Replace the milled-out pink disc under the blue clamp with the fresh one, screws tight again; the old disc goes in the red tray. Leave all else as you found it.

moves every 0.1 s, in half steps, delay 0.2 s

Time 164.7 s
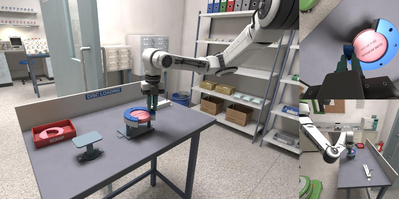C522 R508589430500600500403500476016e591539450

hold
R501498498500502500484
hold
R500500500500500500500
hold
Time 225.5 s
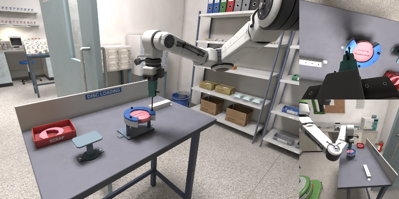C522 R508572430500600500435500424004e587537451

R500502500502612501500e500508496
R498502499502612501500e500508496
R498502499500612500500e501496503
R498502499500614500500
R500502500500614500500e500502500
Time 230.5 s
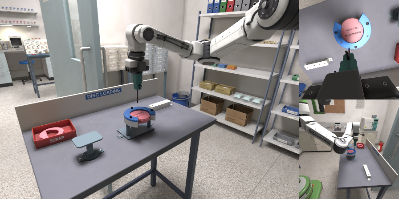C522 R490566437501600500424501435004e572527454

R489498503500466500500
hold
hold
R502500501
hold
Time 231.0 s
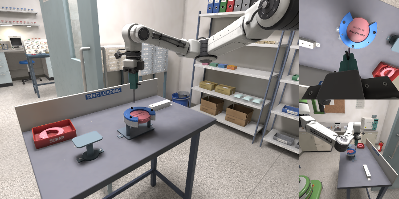C522 R487566438500600500462500407004e569525455

hold
R491506487e487520487
R483514478e477536476
R487520480e482532479
R495522492
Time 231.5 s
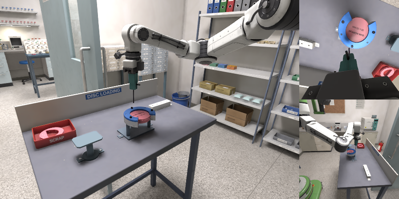C522 R485567436500600500462500407004e567529452

R500520500
R500516500
R500510500
R500504500
hold
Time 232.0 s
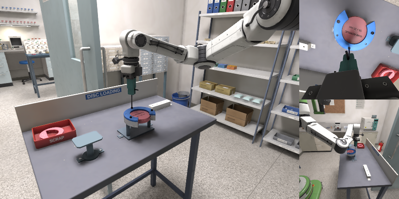C522 R484572435500600500462500407004e567531451

hold
R500502500500544500500
R501502498500588500500e497534479
R501502498502610501500
R499502497502612501500e497520486
R498502499500612500500
R500502500500612500500e498502499
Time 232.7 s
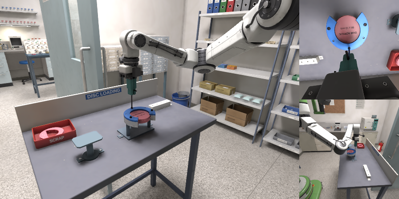C522 R484572435500600500422500437004e566536448

R500502500500612500500
R500502500500612500500e500500500
R500502500500612500500e499496502
R500502500500612500500e501494503
R500502500500612500500e498504496
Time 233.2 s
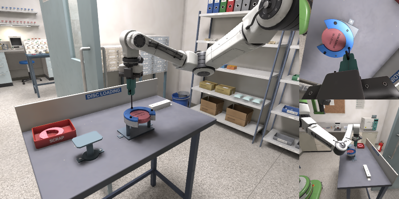C522 R484572435500600500409500542004e566538447

R500502500500612500500e498502499
R500502500500612500500e501498503
R500502500500610500500e500500500
R500502500500610500500e498502499
R500502500500612500500e499504497
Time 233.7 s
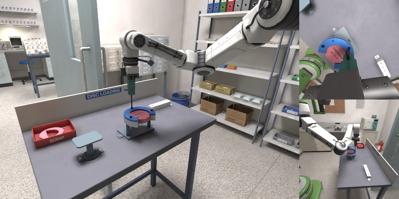C522 R484572435500600500489500599004e565538447

R500502500500612500500e502498501
R500502500500610500500e502498501
R500502500500610500500e503498502
R502502501500612500500e501504498
R502502501500612500500e503504499
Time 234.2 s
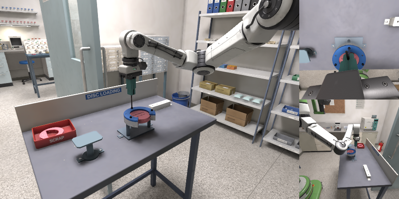C522 R484572435500600500578500563004e565537447

R500502500500604500500e503502499
R500502500500568500500
hold
R500502500499508502500
hold
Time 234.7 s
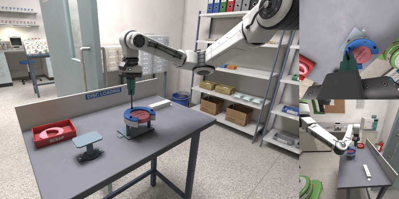C522 R484572435501600501600499490004e565537447

R500502500499502502500
R500502500500492500500
R500498500500484500500
R499482494500486500500
R498468492500486500500
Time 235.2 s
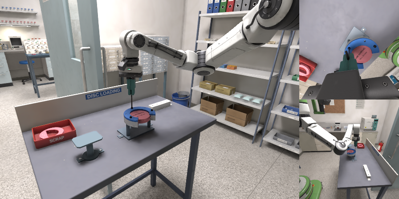C522 R484572435500600500600500492004e566537447

R497470489499466502500
R499484487498440499500
R498492485500416500500
R496496483500402500500
R497498486500398500500
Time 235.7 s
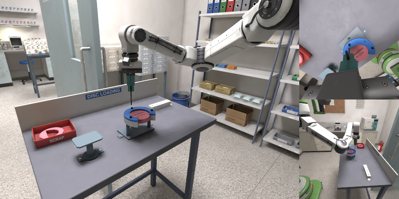C522 R484567433500600500597500526004e564531450

R499498487498398499500e496478510
R499498487498398499500e496500500
R499498487500396500500e496498500
R497500486500396500500e497502498
R497498489500396500500e495502497
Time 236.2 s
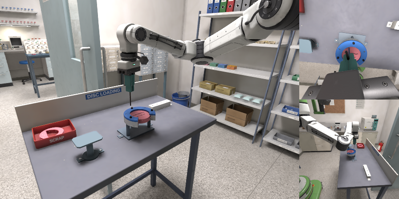C522 R483566429500600500536500593004e563527452

R497500489500398500500e496492502
R497498489500398500500e496484507
R499498487500396500500e495488504
R499500487500396500500e496498500
R497498489500396500500e495500497
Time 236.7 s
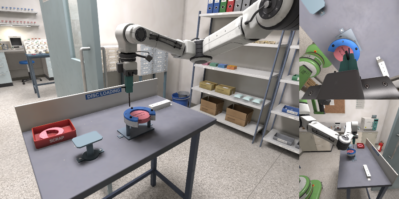C522 R482566427500600500454500589004e562525452

R497498489500396500500e495502497
R497498489500398500500e494498499
R499500487500398500500e496500500
R499500487500396500500e494498499
R499498487500396500500e495502497
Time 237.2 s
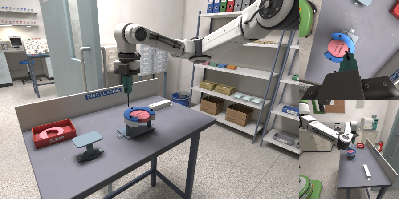C522 R481566423500600500400500505004e560525452

R497498486500396500500e493502496
R497498486498396499500e493502496
R498500485498398499500e492500497
R497498482500402500500e492500497
R497498482500418500500e490500496
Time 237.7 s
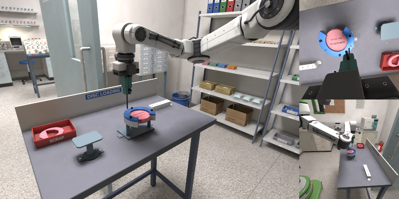C522 R481566420500600500438500422004e558525451

R496498483500438500500e493502496
R498500492500466500500
R499500497500488500500
hold
hold
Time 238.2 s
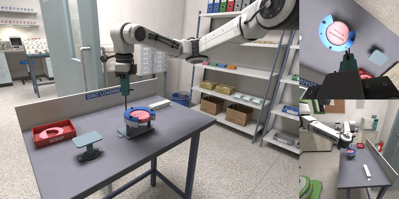C522 R480566416500600500489500401004e557525450

R518502483
R533506469499500502500
R530516474
R517526487
R506526494
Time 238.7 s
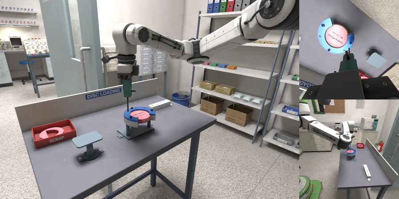C522 R484567412499600500489500401004e560527450

R501518498
R500510500
hold
hold
R500502500500546500500e500522488
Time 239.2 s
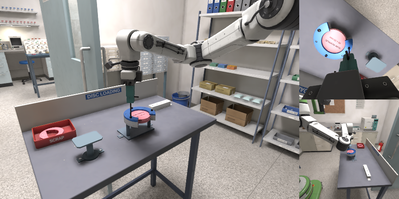C522 R485572411500600500489499401004e561529450

R501502498500590500500
R499502497500610500500
R499502497500612500500e498542473
R498502499500614500500e498524485
R500502500500614500500
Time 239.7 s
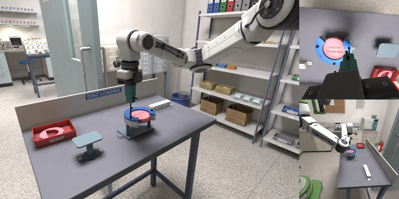C522 R485572411500600500427500432004e561537445

R500502500498612499500e501502498
R500502500500612500500e500498500
R500502500500612500500e501494503
R500502500500612500500e498504496
R500502500498612499500e498502499
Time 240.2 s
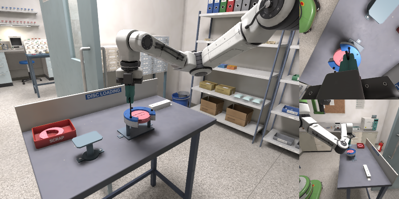C522 R485572411499600500404499528004e561538444

R500502500498612499500e498496503
R500502500500612500500e498500499
R500502500501612498500e499502497
R500502500498612499500e499504497
R500502500498612499500e501496503
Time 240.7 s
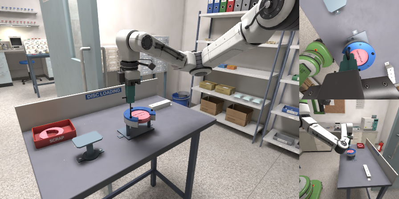C522 R485572411500600500473500596004e560538444

R500502500500612500500e499504497
R500502500500612500500e500500500
R500502500500612500500e503502499
R502502501498612499500e503498502
R500502500500612500500e502506497
